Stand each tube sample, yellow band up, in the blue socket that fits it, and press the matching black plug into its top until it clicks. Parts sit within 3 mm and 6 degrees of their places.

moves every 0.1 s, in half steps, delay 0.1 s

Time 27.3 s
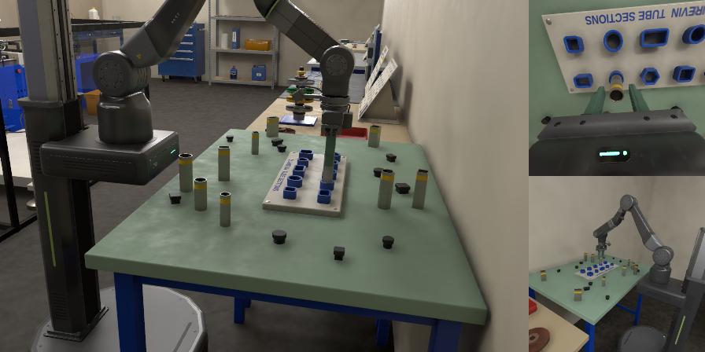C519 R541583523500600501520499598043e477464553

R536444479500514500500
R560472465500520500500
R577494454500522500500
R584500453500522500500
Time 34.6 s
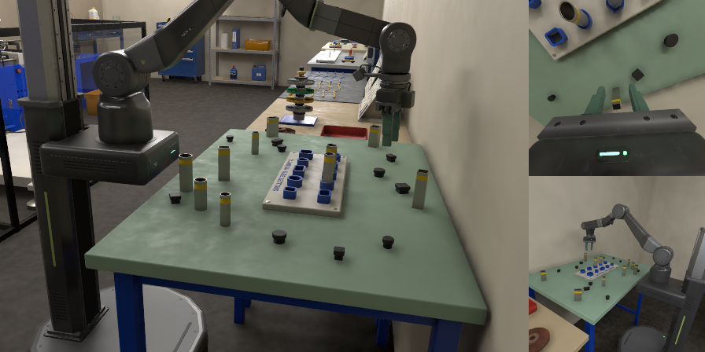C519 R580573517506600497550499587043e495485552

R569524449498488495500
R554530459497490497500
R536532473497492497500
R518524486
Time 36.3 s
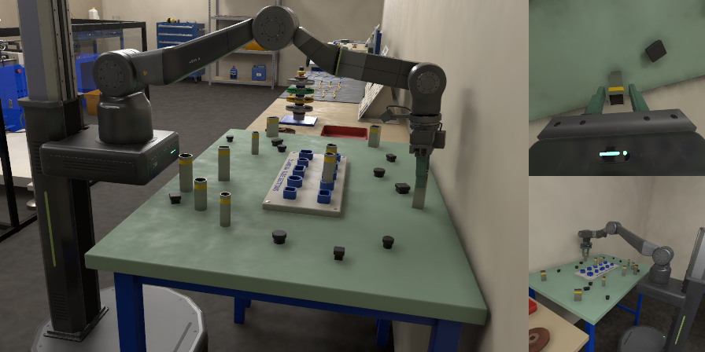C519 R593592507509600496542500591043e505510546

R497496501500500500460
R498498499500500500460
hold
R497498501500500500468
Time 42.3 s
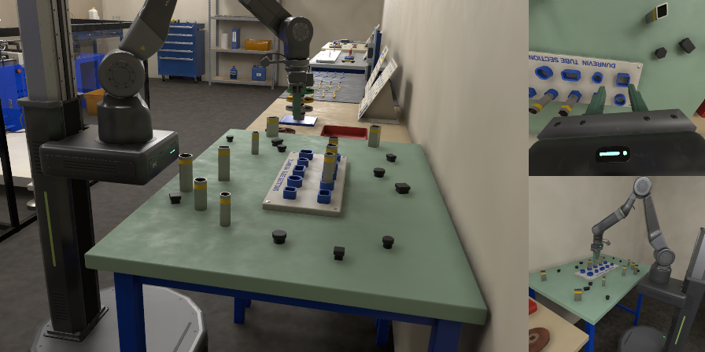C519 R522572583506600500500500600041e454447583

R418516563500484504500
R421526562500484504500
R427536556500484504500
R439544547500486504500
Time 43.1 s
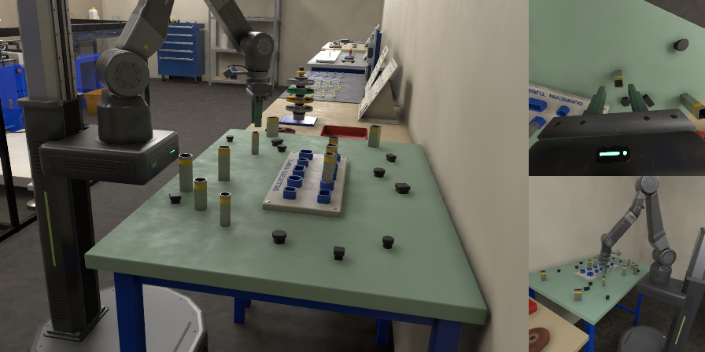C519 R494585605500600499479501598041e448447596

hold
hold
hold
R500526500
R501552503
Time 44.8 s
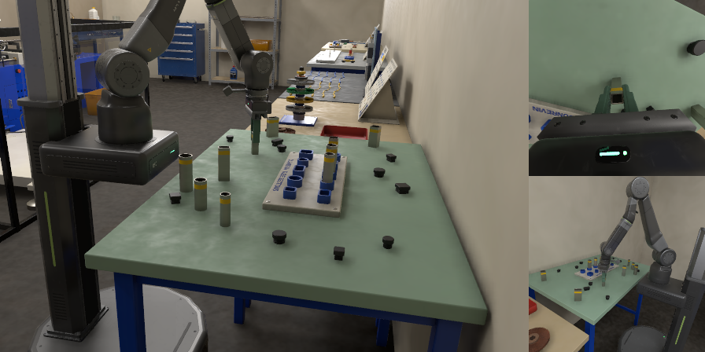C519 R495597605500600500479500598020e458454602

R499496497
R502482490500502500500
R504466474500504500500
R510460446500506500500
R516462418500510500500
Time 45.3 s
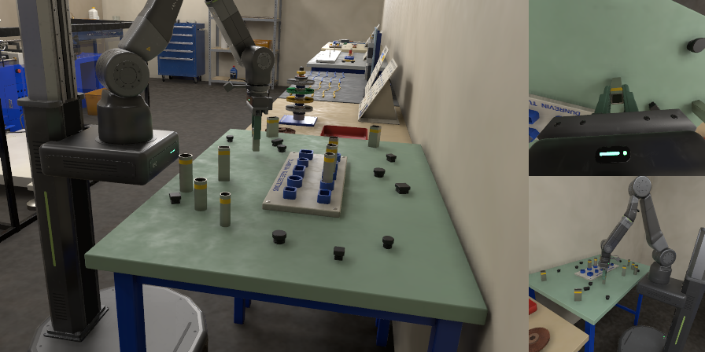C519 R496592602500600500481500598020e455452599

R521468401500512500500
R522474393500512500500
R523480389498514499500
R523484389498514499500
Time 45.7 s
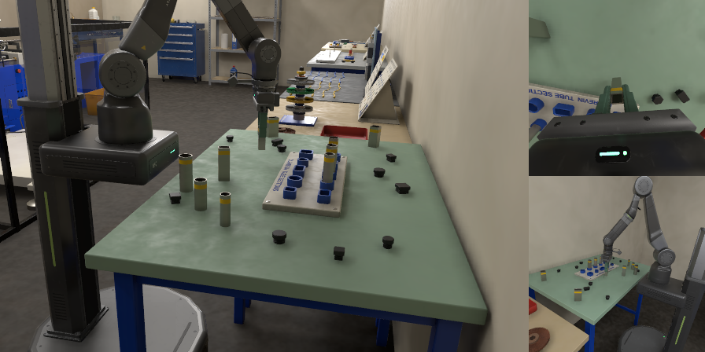C519 R501586578500600501491499600020e454447582

R523488389498512499500
R521490388498512499500
R523492389498514499500
R523494389500514500500
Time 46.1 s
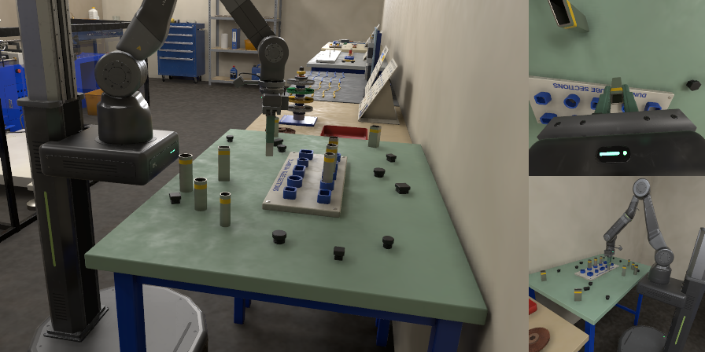C519 R506584557500600501499499600020e456448573

R523498389500512500500
R524500387498512499500
R523500389497514501500
R522500391497514501500
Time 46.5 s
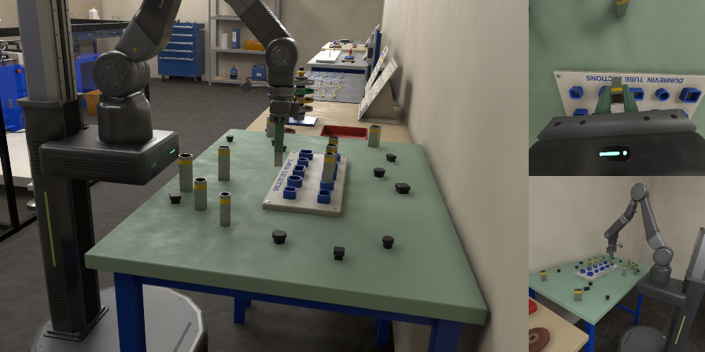C519 R512583530500600501511499599020e462452557

R520504396498512499500
R518506406498510499500
R515506427498508499500
R511506449500506500500
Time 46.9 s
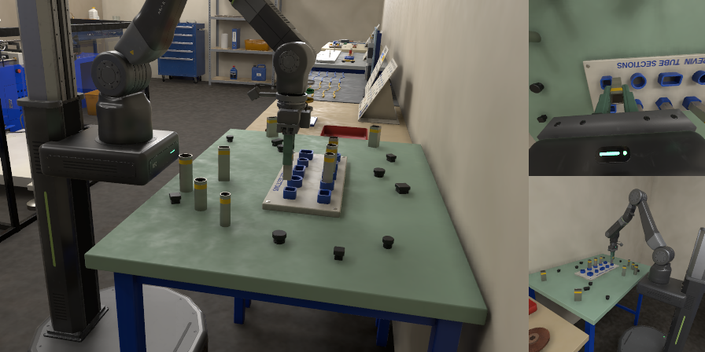C519 R516585512500600500518500598020e465456549

R504504474500504500500
hold
hold
hold
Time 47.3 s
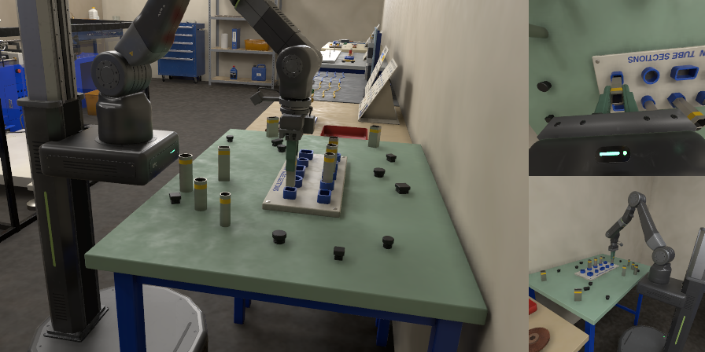C519 R517586507500600500520500598020e467458545

hold
hold
R499498502
R500498504
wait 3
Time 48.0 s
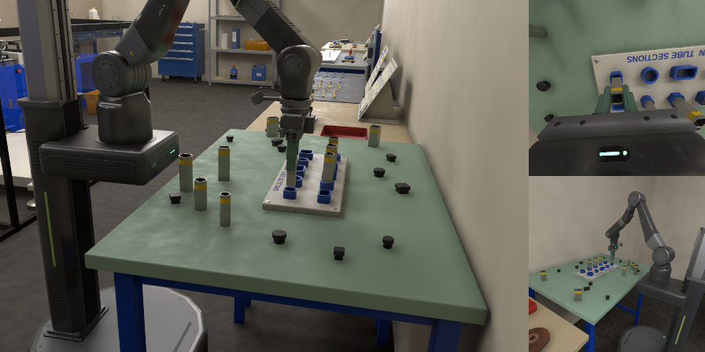C519 R517586507500600500520500598020e467458545

R498506499
R498514499
R497518501
R497518501
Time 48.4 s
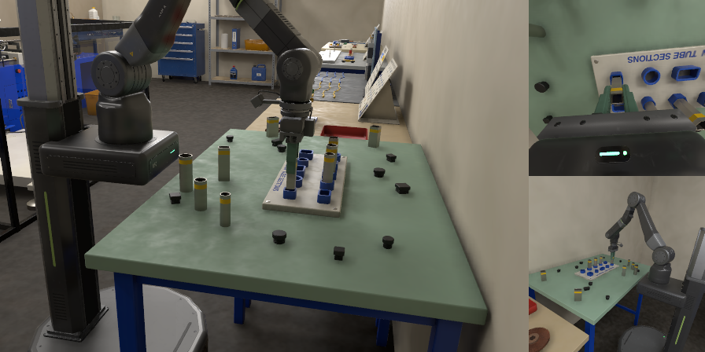C519 R517588507500600500520500598020e468459544

R497524501
R499528502
R499518502
hold
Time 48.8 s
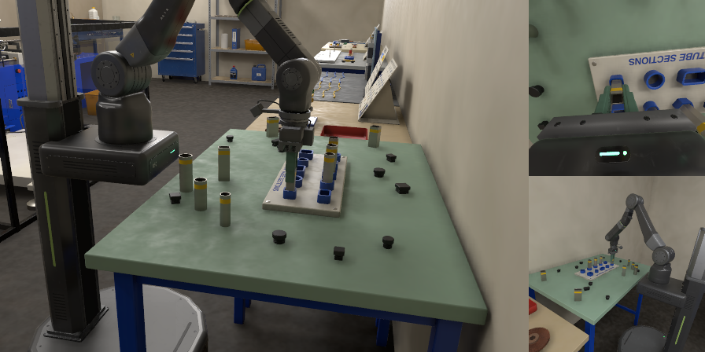C519 R517593507500600500520500598020e471462543

hold
R499500502500500500518
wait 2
R499500502501500498500
hold
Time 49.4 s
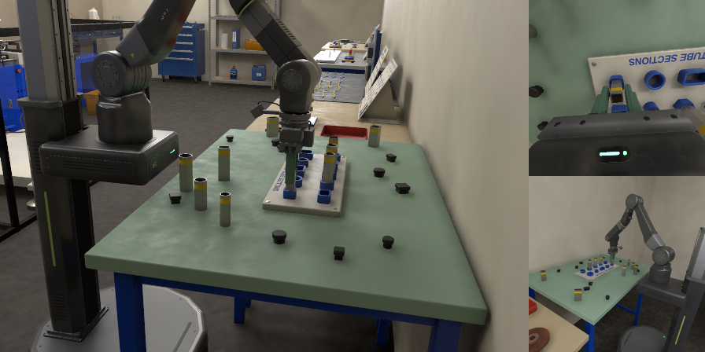C519 R517593507499600500520500598037e472462543

hold
R497486501
R497464501
R496438499
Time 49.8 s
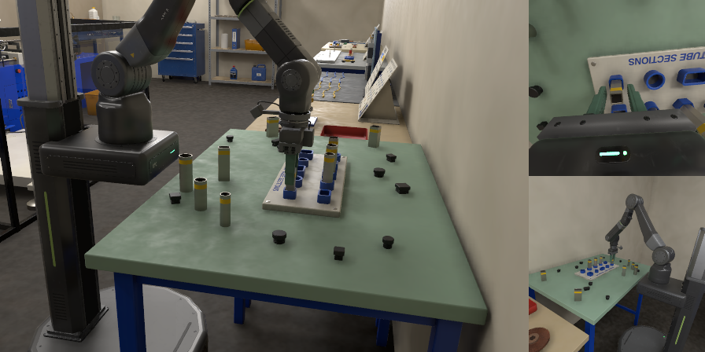C519 R517592507500600500520500598038e471461543

R491418495
R472428479
R445462453
R424490435
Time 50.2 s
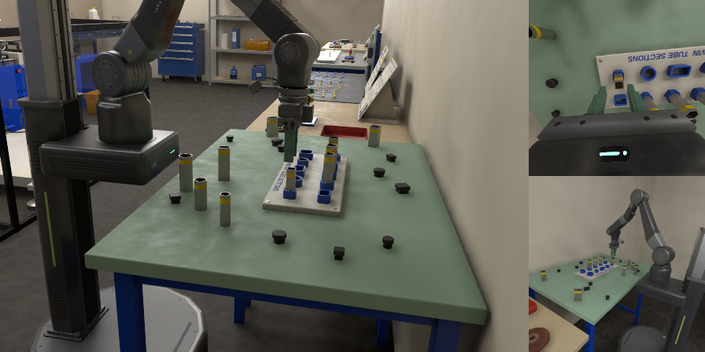C519 R514578505500600500520500598038e462454545

R418500428
R417502430
R417506430
R422514434
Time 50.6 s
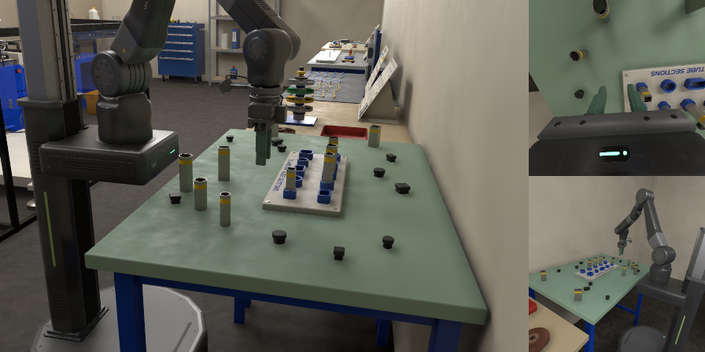C519 R498577490500600501520499598038e454452538

R430526441
R444534455
R464536471
R480526484
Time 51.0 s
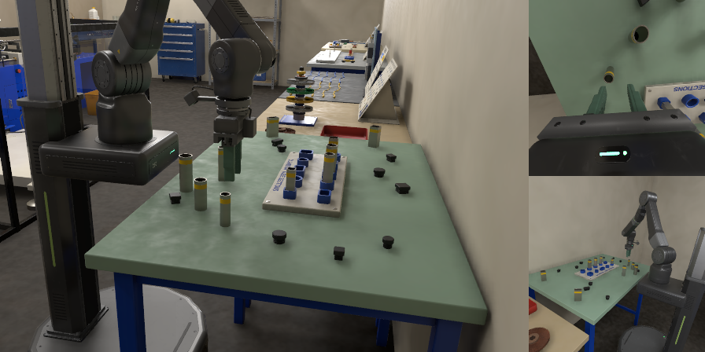C519 R483583477500600501520499598038e451455527

R491512495
hold
hold
hold
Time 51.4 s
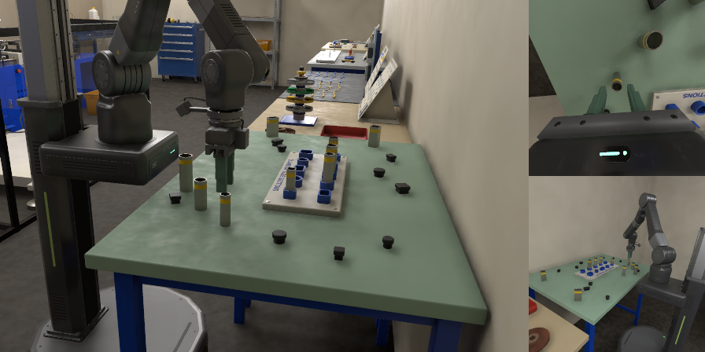C519 R481586475500600501520499598038e452456526

R501524503
R501550503
R499554502
R499540502
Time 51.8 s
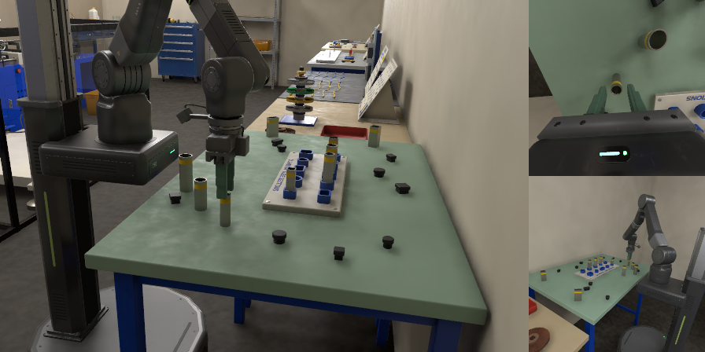C519 R481592475500600501520499598038e454459523

R499520504
hold
hold
hold
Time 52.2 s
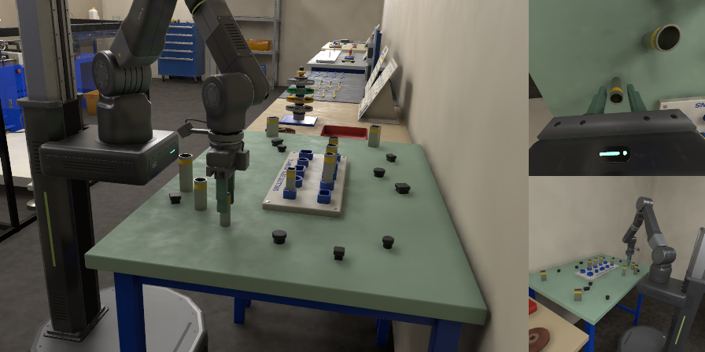C519 R481597475500600501520499598038e457462521

R497498501500500500462
hold
hold
hold
hold
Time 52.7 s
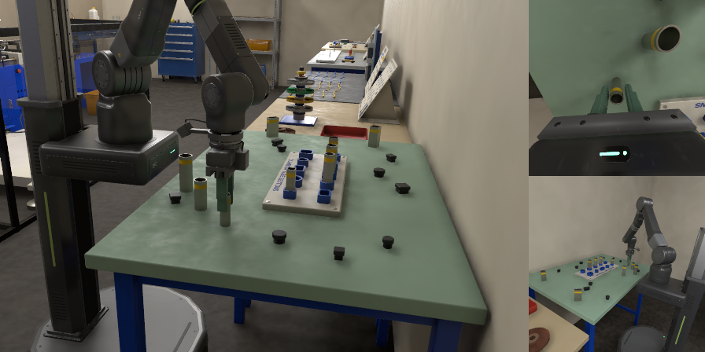C519 R481597475500600501520499598022e457462521

hold
R502490507
R505474515
R515464534
R527462557
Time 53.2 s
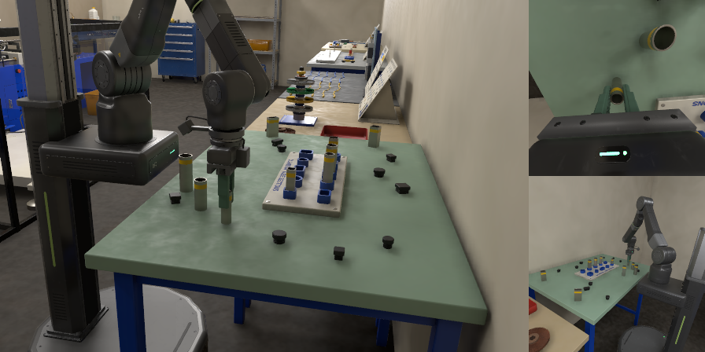C519 R482594477500600501520499598021e456459525

R537466576
R545470585
R545478590
R545482590
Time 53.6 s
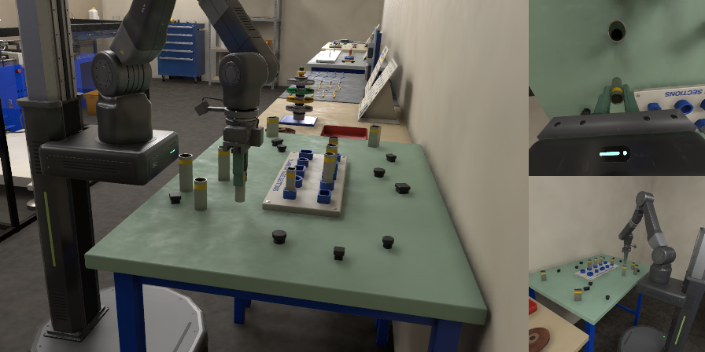C519 R491587493500600500520500598021e457454537

R547484591
R546486592
R546490592
R546492592
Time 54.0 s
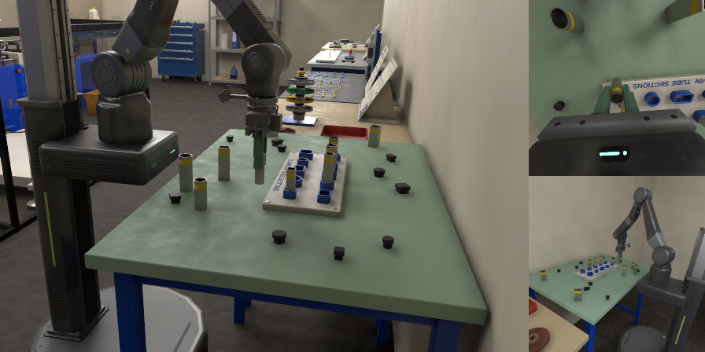C519 R501585513500600500520500598021e459451549

R546494592
R547496591
R547496591
R547498591
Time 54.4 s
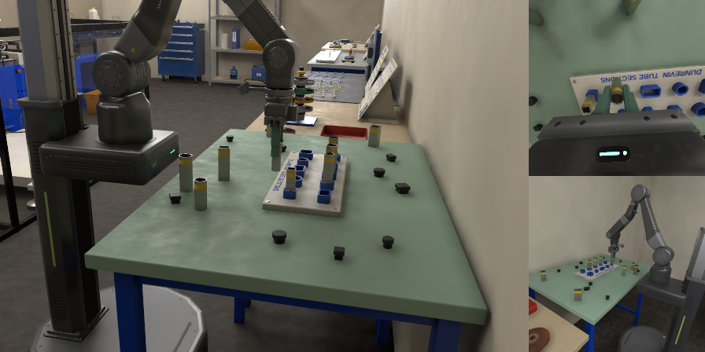C519 R510584530500600500520500598021e461451557

R547500591
R547500591
R544500587
R542504582
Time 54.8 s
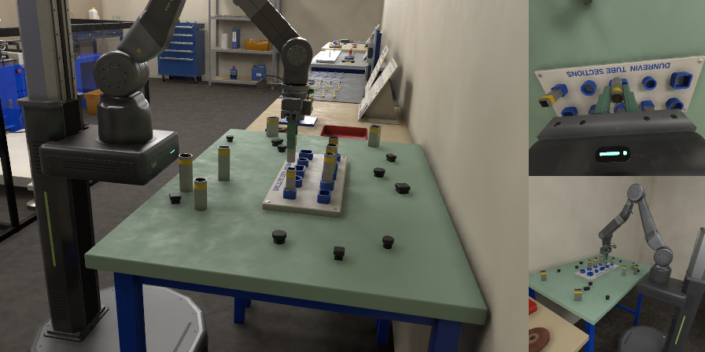C519 R522584552500600500520500598021e466454570

R534506569
R525506552
R516504532
R506502513
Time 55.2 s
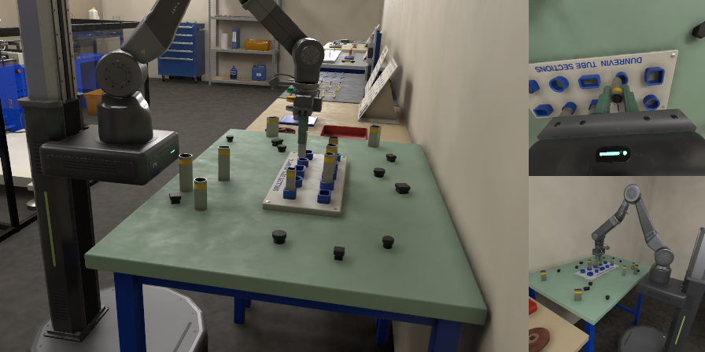C519 R528585564500600500520500598021e469456575

hold
hold
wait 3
R497498497
hold
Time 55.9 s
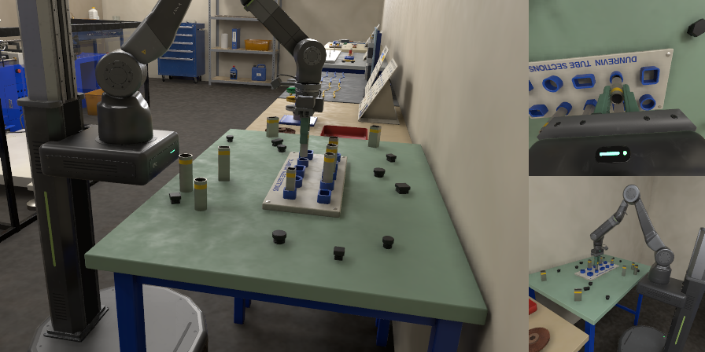C519 R529586566500600501520499598021e470456576

hold
hold
R498506499
R498514499
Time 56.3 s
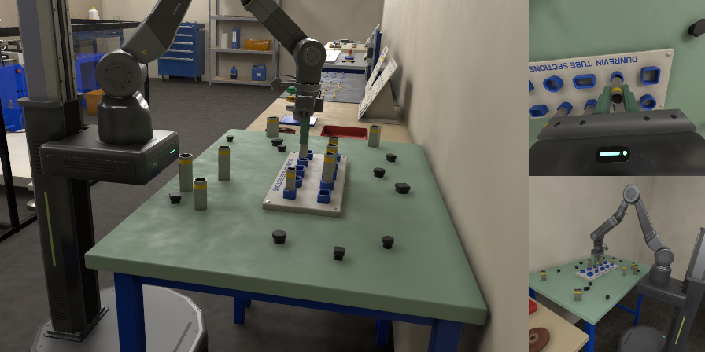C519 R529586566500600501520499598021e470456576

R497518497
R496518499
R498522499
R498528499498500499500
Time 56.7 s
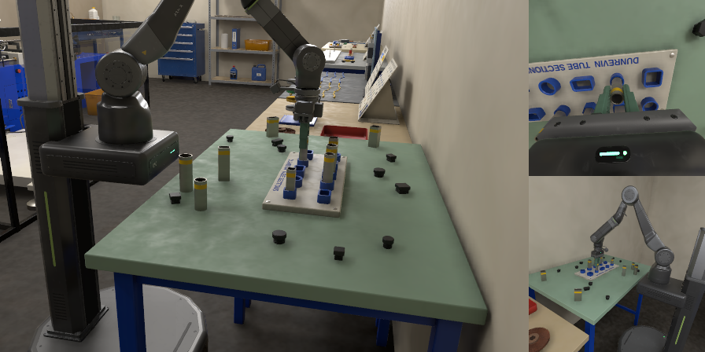C519 R529590566500600501520499598021e472458576

R498518499
hold
hold
R499500497500500500527
hold
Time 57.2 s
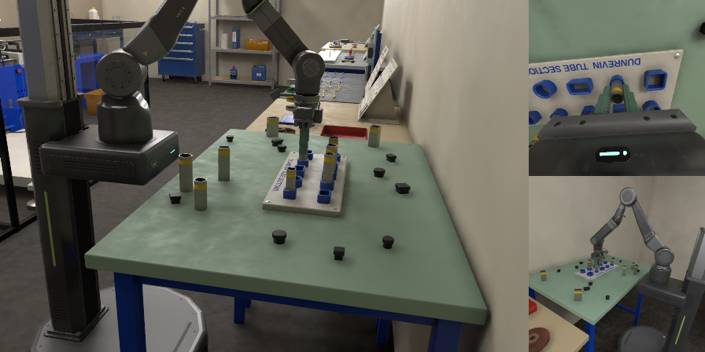C519 R529593566500600500520500598021e474460577

hold
hold
hold
hold
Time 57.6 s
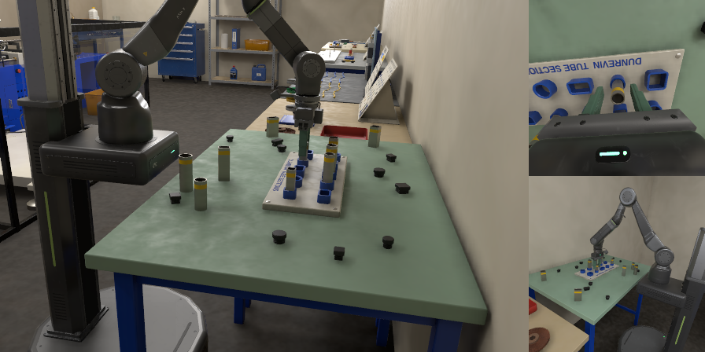C519 R529593565500600500520500598048e475460577

R497494501
R497474501
R496452500
R491428496
R479420488
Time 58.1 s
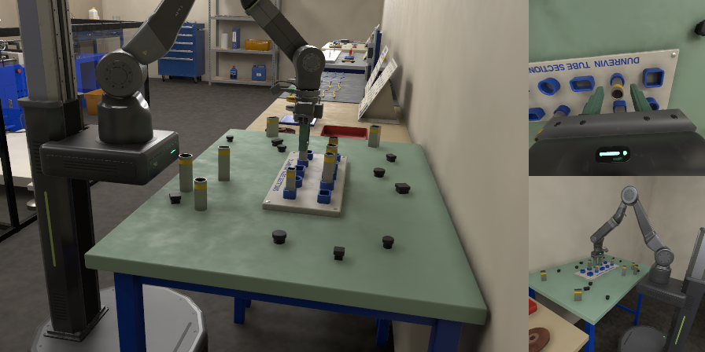C519 R528586566500600500520500598048e468455576

R449442472
R420474457
R407492447
R403498446
